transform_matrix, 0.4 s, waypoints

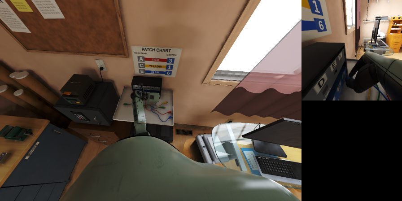R 679 -229 61, 52 -32 -79, -46 -88 5, 1, tips 21 42 148, 21 70 150, 8 54 75, -14 52 67. Head -15 54. Camera 100 -19 826, 57 -16 -81, -26 -96 0
matrix: 0.714 -0.465 0.524 0.679 -0.342 -0.884 -0.318 -0.229 0.611 0.048 -0.790 0.061; gripper: 0.001; thumb: 0.021 0.042 0.148; index: 0.021 0.070 0.150; middle: 0.008 0.054 0.075; ring: -0.014 0.052 0.067
head: -0.266 0.939

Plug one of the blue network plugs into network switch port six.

matrix: 0.700 -0.500 0.509 0.692 -0.371 -0.864 -0.340 -0.233 0.610 0.049 -0.791 0.060; gripper: 0.000; thumb: 0.024 0.059 0.142; index: 0.024 0.051 0.143; ring: -0.013 0.051 0.068
